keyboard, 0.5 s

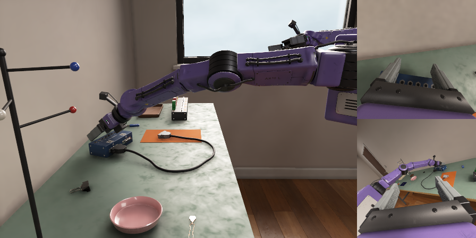R 419 43 1136, -82 7 -57, -53 32 79, 94. L -304 337 947, -72 61 32, 41 0 91, 79. Camera 392, -1 29 96, 100 2 0

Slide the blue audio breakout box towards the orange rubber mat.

L> d18 f3 s10 k1 q1 l2
